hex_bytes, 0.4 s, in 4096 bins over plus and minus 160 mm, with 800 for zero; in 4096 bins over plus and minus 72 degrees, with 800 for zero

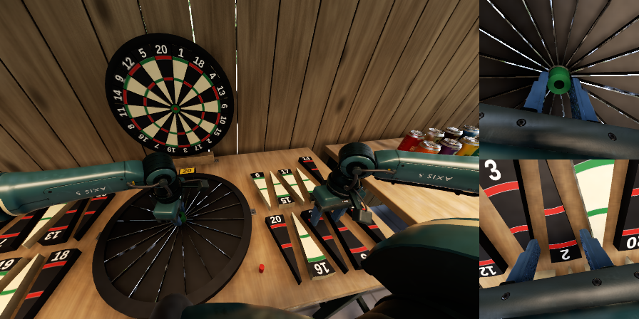R 245 407 272, 0 100 0, -98 0 -18, 57. L -185 426 295, -6 99 14, 0 14 -99, 30. Base. Camera 1272, 0 59 81, 100 0 0

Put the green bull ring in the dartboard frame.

8147F892E8008008007A77CC7E981A7708B57F6FFF800800800
